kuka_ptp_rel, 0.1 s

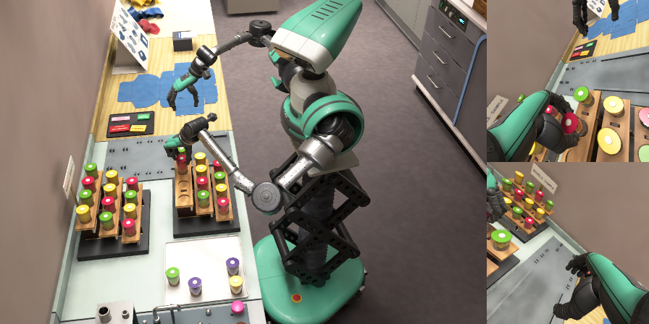R joints 90 86 -79 130 -112 70 -132, 439 -293 253, 0 0 -100, 100 -1 0, 69, tips 15 4 124, 21 89 126, 4 89 125, -13 89 122, -28 89 109. L joints 59 23 -52 102 54 -78 10, 492 -31 199, 0 -2 -100, -63 77 -1, 37, tips 15 -20 124, 24 -72 125, 7 -73 125, -10 -43 56, -22 -42 51. Torso joints 298. Base. Camera 564 1362 1297, -16 -76 -63, -97 23 -2

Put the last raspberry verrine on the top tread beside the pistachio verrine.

R: GRIP(69.5)
L: PTP_REL {A1 -0.11, A2 0.02, A3 -0.05, A4 -0.02, A5 -0.08, A6 0.12, A7 -0.04}
L: GRIP(22.5)
